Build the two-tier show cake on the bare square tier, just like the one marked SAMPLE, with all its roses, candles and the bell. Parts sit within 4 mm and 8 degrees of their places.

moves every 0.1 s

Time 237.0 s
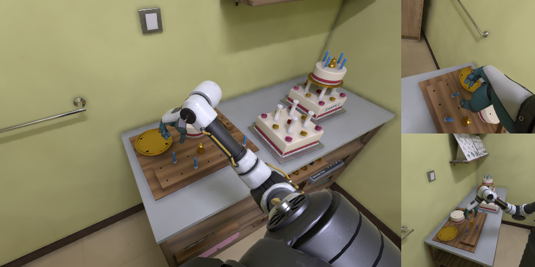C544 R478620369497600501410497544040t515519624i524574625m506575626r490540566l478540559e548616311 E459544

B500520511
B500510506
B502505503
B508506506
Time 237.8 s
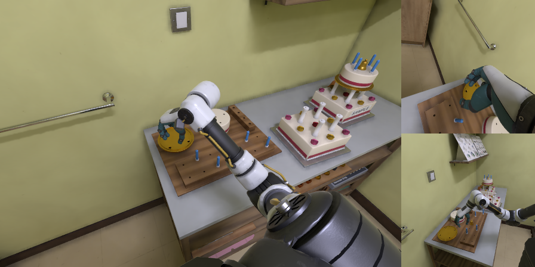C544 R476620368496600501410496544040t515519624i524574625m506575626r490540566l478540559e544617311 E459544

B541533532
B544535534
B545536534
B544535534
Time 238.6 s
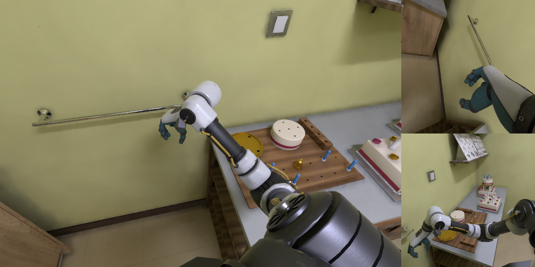C544 R478620368497600501410497544040t515519624i524574625m506575626r490540566l478540559e550616310 E459544

B518514514
B510507507
hold
hold
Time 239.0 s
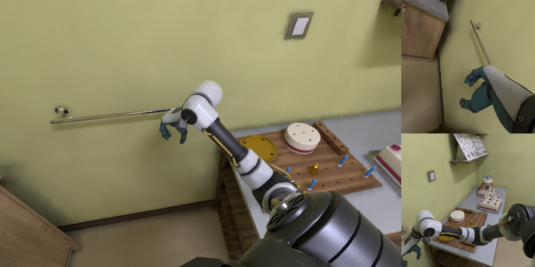C544 R479620368497600501410497544040t515519624i524574625m506575626r490540566l478540559e551616311 E459544

hold
hold
hold
hold
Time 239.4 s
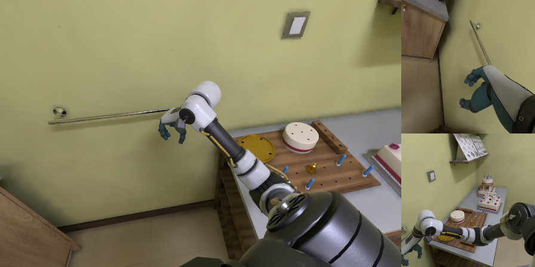C544 R477620368497600501410497544040t515519624i524574625m506575626r490540566l478540559e547616311 E459544

hold
hold
hold
hold
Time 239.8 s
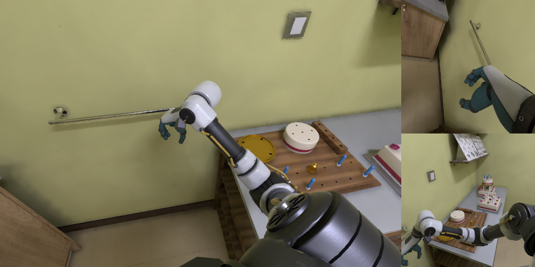C544 R478620368497600501410497544040t515519624i524574625m506575626r490540566l478540559e548616311 E459544

hold
R511502504500496497500
R525508509500491494500
R537515514500488492500
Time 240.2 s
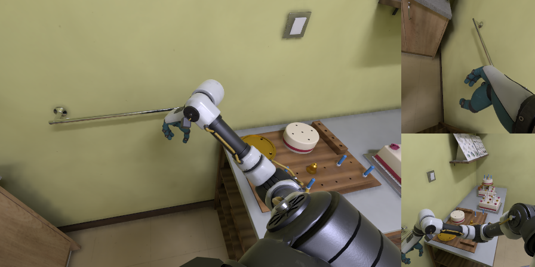C544 R483622370501600501408500539040t515519624i524574625m506575626r490540566l478540559e554613313 E459544

R543520516499486491500
R544522517499485491500
R543523517499484491500
R543525516500485491500
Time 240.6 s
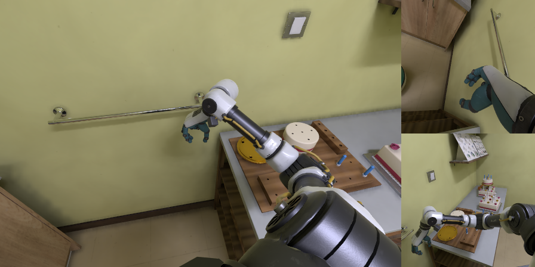C544 R500631377513599501403513519040t515519624i524574625m506575626r490540566l478540559e566603316 E459544

R544526516500485490500
R544526516500485490500
R543525516499485490500
R543526516500485490500
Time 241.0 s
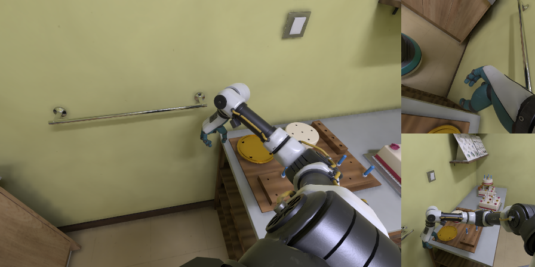C544 R519642384526597505403526498040t515519624i524574625m506575626r490540566l478540559e569600317 E459544

R542527516500485490500
R541527515500485491500
R539526514500486491500
R533524511500488492500
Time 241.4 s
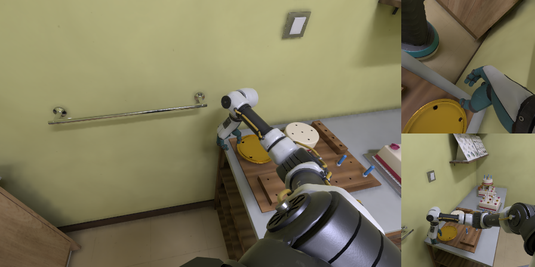C544 R537654391536593510410537479040t515519624i524574625m506575626r490540566l478540559e563602319 E459544

R523519507500491494500
R512510503
hold
hold
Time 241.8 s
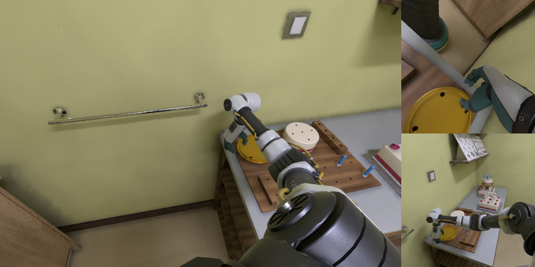C544 R543660393540591513414542471040t515519624i524574625m506575626r490540566l478540559e559603319 E459544

R499498498500500499500
hold
hold
R500498499
hold
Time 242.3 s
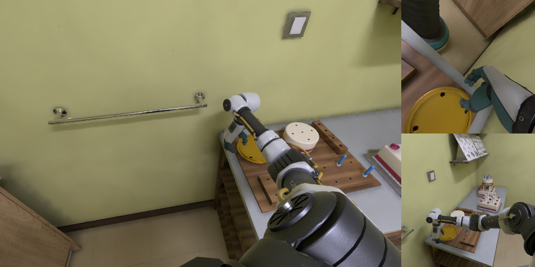C544 R543660393540591513414542471040t515519624i524574625m506575626r490540566l478540559e559603320 E459544

hold
hold
R504505501
R508513502500501500500
R509517503
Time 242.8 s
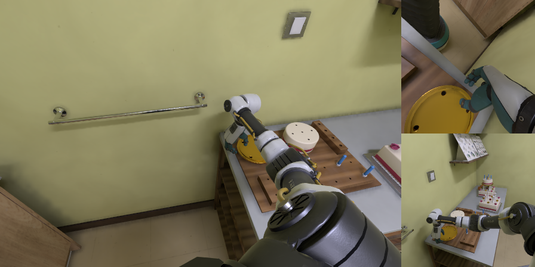C544 R545662394540591513414542472040t515519624i524574625m506575626r490540566l478540559e558603320 E459544

R509516502
R507512501501500500500
R504509499
R503506499
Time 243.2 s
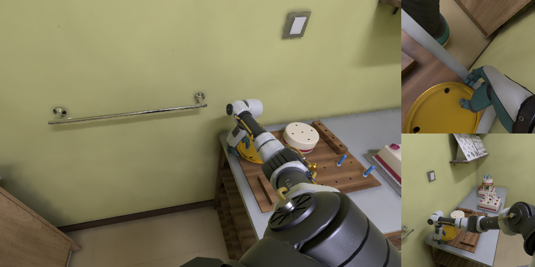C544 R548668395540591513414542472040t515519624i524574625m506575626r490540566l478540559e555603321 E459544

R502504499
R502502499
R501501499
hold
